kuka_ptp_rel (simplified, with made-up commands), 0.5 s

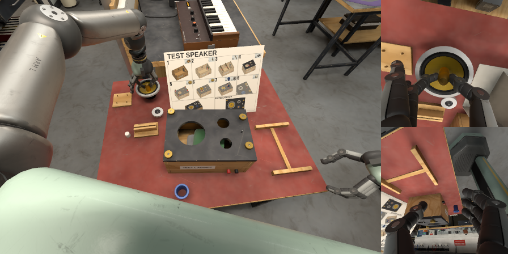R joints 112 92 -119 113 -74 30 -73, 363 -370 963, -6 57 -82, -99 -11 0, 70, tips 0 -45 145, 23 44 147, 0 43 147, -23 43 147. L joints 95 27 -127 49 -65 25 -128, 671 365 881, 0 1 -100, 44 -90 -1, 16, tips 0 16 144, 23 -87 142, 0 -17 146, -23 -78 145. Torso joints 760. Base. Camera 123 15 1472, 52 12 -85, 23 -97 0

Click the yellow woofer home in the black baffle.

R: GRIP(70.9)
L: PTP_REL {A1 1.84, A2 0.54, A3 0.10, A4 1.17, A5 -1.44, A6 0.23, A7 -0.19}
L: GRIP(1.1)
